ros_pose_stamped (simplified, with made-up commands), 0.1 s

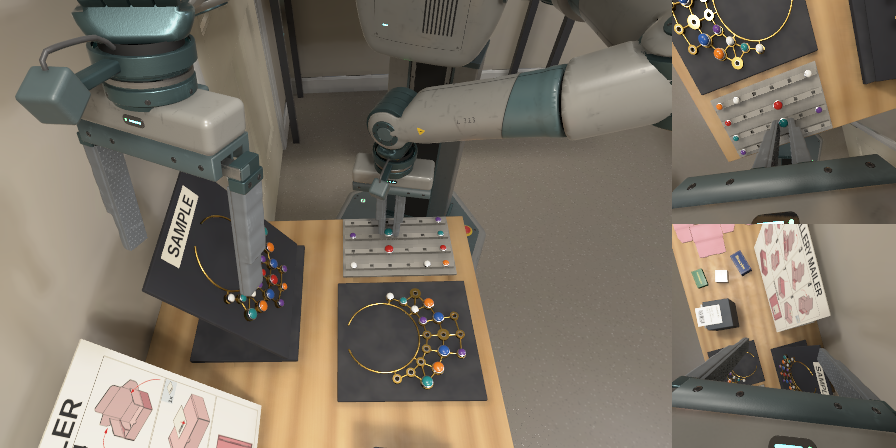R 809 -31 352, 25 0 -97, 0 -100 0, 128. L 468 70 32, 0 0 -100, 21 -98 0, 16. Base. Camera 961 211 697, -55 -28 -79, -40 91 -5
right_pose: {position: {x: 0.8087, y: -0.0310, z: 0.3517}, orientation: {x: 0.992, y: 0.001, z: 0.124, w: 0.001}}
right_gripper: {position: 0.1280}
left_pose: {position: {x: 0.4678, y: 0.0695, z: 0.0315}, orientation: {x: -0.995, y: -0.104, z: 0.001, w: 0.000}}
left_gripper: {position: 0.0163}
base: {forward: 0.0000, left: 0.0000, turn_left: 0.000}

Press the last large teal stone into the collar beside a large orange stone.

right_pose: {position: {x: 0.8084, y: -0.0312, z: 0.3519}, orientation: {x: 0.992, y: 0.001, z: 0.124, w: 0.001}}
left_pose: {position: {x: 0.4939, y: 0.0924, z: 0.0425}, orientation: {x: -0.995, y: -0.104, z: 0.000, w: 0.001}}
left_gripper: {position: 0.0003}
base: {forward: -0.0001, left: -0.0002, turn_left: 0.000}
